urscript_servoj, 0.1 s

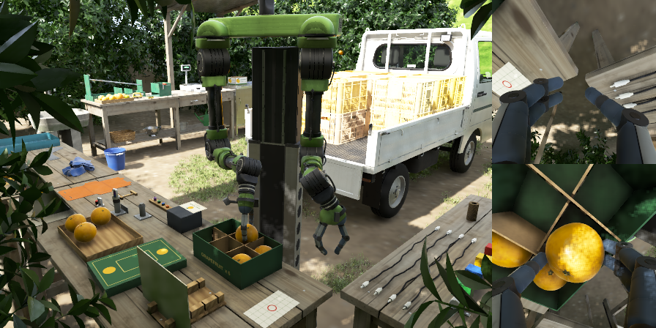R joints -47 -2 101 -21 -66 -146, 393 68 937, -3 -1 -100, -96 -27 3, 71, tips 0 -43 145, 12 45 147, -12 45 147. L joints 16 -11 109 -37 -94 -74, 403 380 938, 26 4 -96, -51 85 -10, 29, tips 0 24 145, 12 -23 147, -12 -22 146. Torso joints 783. Base. Camera 1523 578 1590, -87 -39 -30, -41 91 -1
servoj([-0.8270, -0.0368, 1.7590, -0.3648, -1.1539, -2.5411]) # right
rq_move(111) # right
set_thumb([0.000, -0.043, 0.145]) # right
set_index([0.012, 0.045, 0.147]) # right
set_middle([-0.012, 0.045, 0.147]) # right
servoj([0.2874, -0.1866, 1.9001, -0.6403, -1.6416, -1.2891]) # left
rq_move(197) # left
set_thumb([0.000, 0.024, 0.145]) # left
set_index([0.012, -0.023, 0.147]) # left
set_middle([-0.012, -0.022, 0.146]) # left
set_torso([0.783])
set_base([0.000, 0.000, 0.0000])

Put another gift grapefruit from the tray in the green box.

servoj([-0.8261, -0.0417, 1.7122, -0.3739, -1.1030, -2.5212]) # right
rq_move(141) # right
set_thumb([0.000, -0.029, 0.144]) # right
set_index([0.012, 0.031, 0.146]) # right
set_middle([-0.012, 0.032, 0.146]) # right
rq_move(195) # left
set_index([0.012, -0.023, 0.146]) # left
set_base([0.000, 0.000, 0.0001])
